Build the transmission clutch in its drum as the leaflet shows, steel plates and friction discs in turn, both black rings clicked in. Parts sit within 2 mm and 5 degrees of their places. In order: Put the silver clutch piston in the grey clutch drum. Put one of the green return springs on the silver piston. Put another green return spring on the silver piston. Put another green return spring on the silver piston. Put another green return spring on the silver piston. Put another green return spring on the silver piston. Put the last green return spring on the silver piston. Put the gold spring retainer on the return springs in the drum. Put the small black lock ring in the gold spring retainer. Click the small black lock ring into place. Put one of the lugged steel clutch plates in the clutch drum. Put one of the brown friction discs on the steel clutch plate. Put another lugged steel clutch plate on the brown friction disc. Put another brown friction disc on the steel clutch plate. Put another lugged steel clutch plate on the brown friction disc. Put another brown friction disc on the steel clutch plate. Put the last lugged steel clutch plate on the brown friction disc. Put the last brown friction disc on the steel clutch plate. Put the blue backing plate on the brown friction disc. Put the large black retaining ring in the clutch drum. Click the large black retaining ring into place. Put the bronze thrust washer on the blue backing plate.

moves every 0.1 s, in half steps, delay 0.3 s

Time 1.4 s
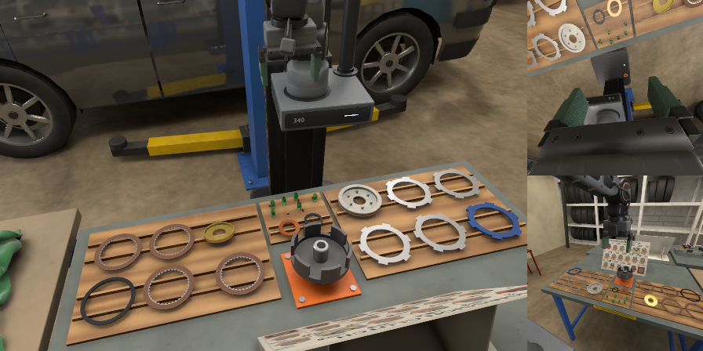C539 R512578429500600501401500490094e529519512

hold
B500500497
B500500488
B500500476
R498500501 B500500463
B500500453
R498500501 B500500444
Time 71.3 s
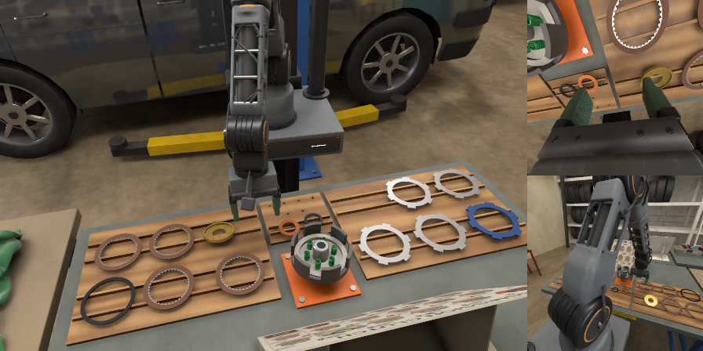C539 R485643394503599487401501484086e494527453

R445544519492494500500
R464530514494496502500
R483514507
hold
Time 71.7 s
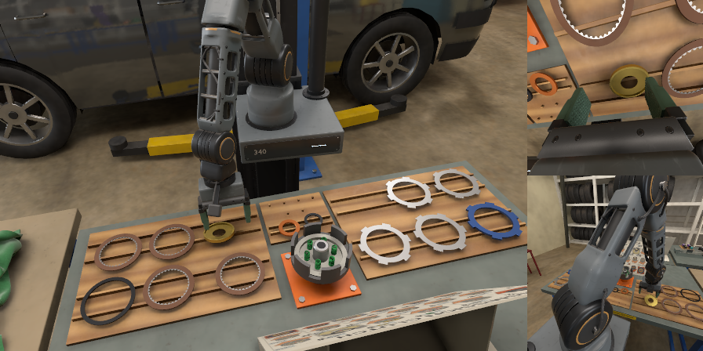C539 R471654399504598483402501480086e484532448

hold
hold
R501512496
R503524495
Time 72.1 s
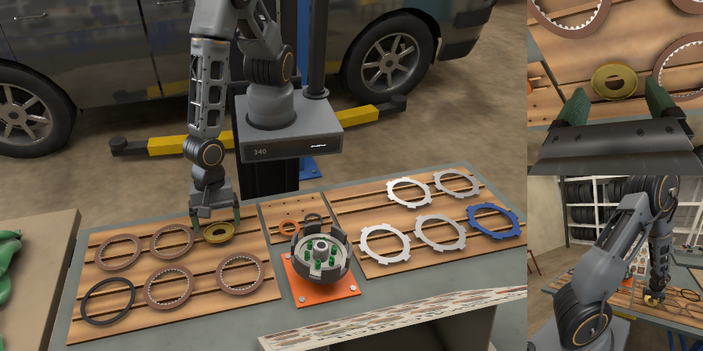C539 R467657400504598481402500479086e482533447

R503526495
R501520496
R499510498
hold
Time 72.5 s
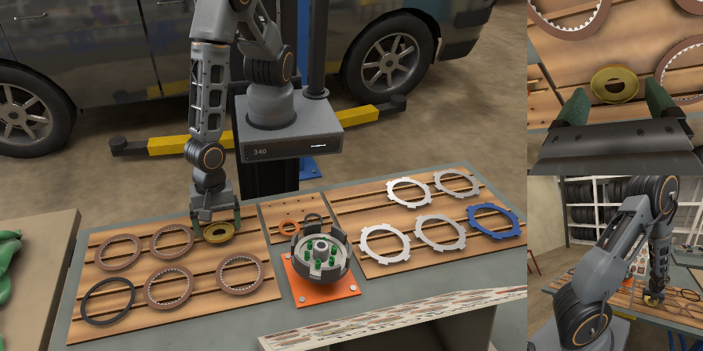C539 R468660399504598481402500479086e481536444

R500500500
R500500500499500498484
hold
hold
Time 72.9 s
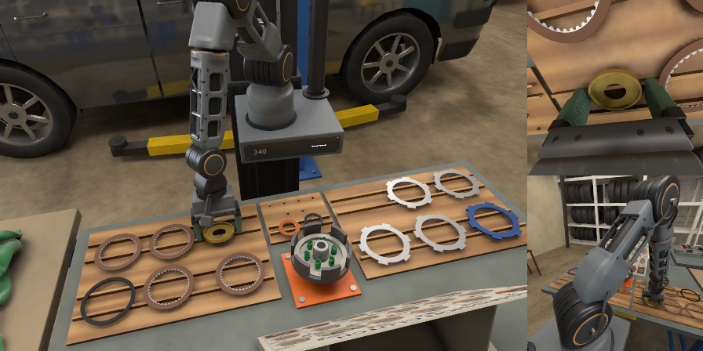C539 R468662399504598481402500479086e481537443

hold
hold
hold
hold
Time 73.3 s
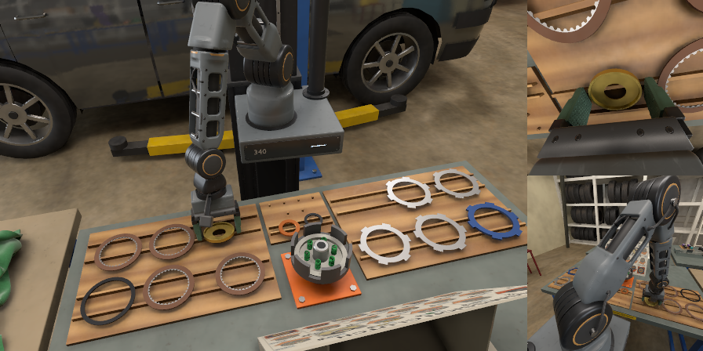C539 R468662399505598481402501479074e481537443

hold
R500484500
R504468499
R523458492504500501500
R546454479507500502500
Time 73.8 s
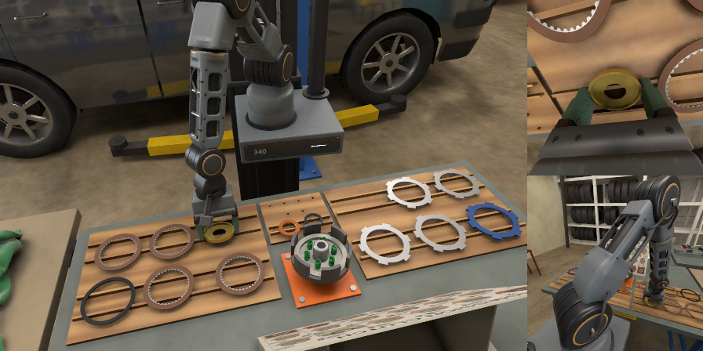C539 R468661399505598481402501479074e481536444

R564444468509500502500
R573438463509500502500
R578434460509500502500
R582438457510500499500
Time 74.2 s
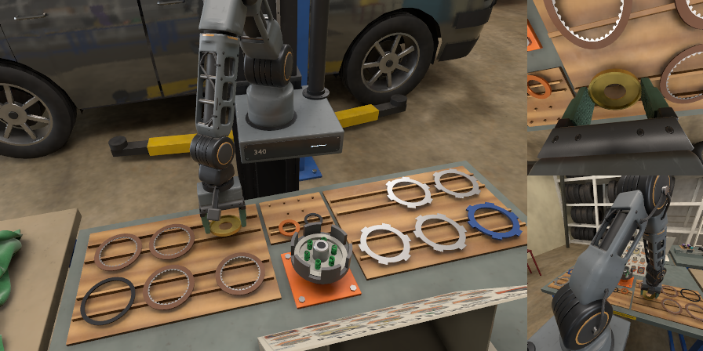C539 R477651395503599485402500479074e489531448

R585450456510500499500
R591464452509500502500
R594482451509500502500
R596496451510500499500
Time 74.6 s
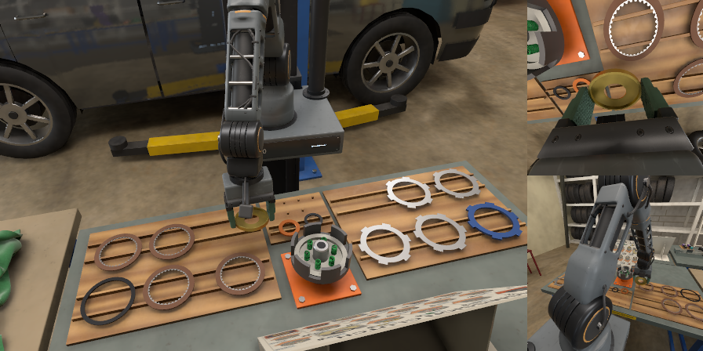C539 R494637386502600493402500479074e498528450

R594506451510500499500
R589514455509500502500
R566516467506500500500
R540516479506500500500
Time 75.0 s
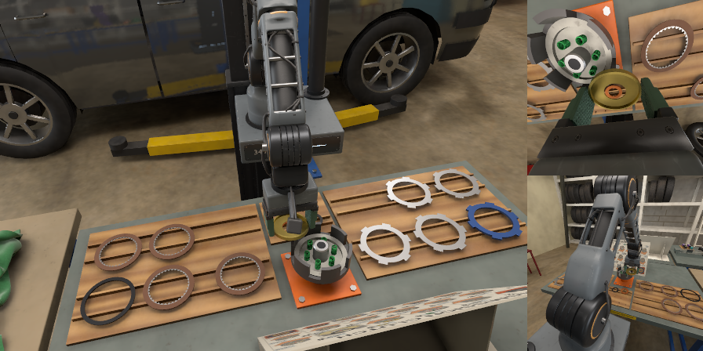C539 R515636375500600500402500479074e507534443

R518510489
hold
hold
hold
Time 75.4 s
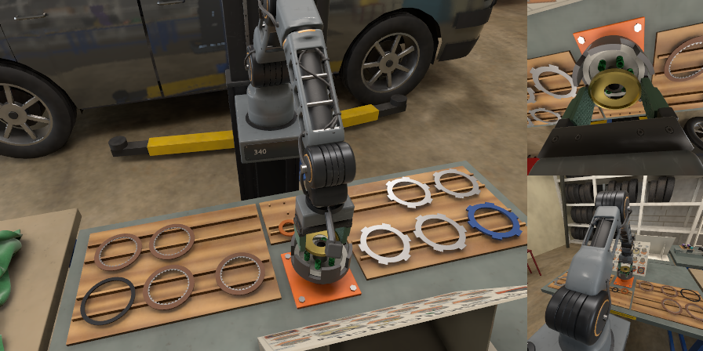C539 R526639370499600505402500479074e513540436

R498500501
R499502502
R498504501
R498508501
R500510500
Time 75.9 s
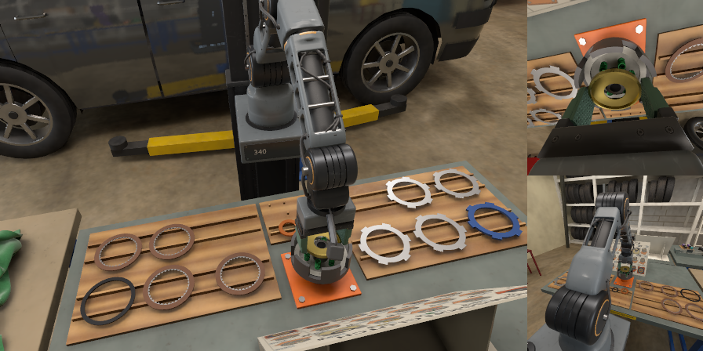C539 R525639370499600505402500479074e512540436

R500512500
R500514500
R500514500
R500512500
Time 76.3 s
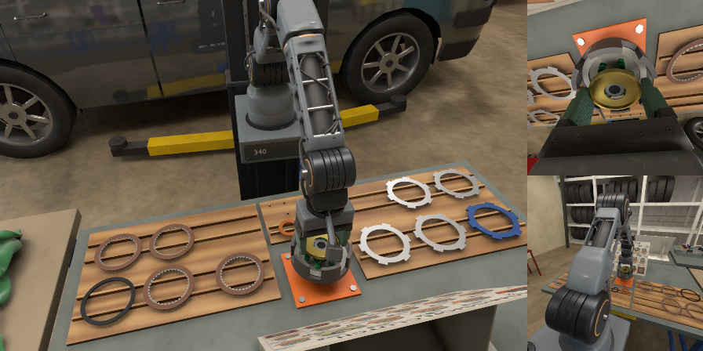C539 R525641370499600505402500479074e513541436

R500508500
R500504500
hold
hold
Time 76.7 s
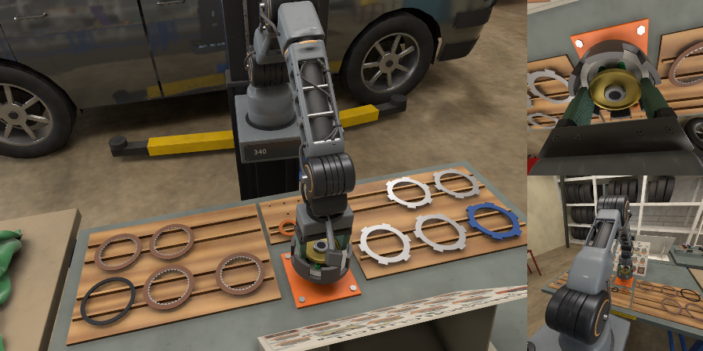C539 R525644370499600505402500479074e513542434

R500500500500500500510
R500500500500500500506
hold
hold
hold
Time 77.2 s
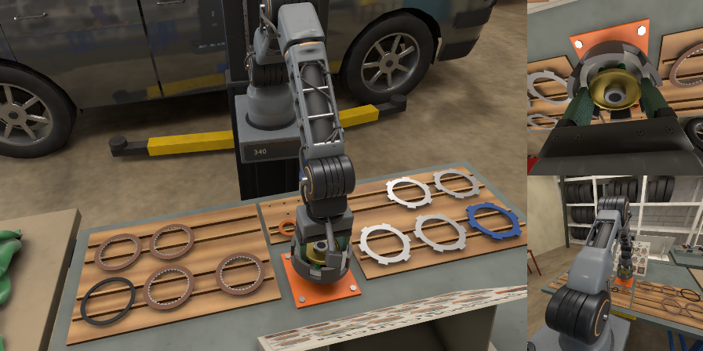C539 R525644370499600505402500479074e513542434

hold
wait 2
R500490500
R500480500
R500472500
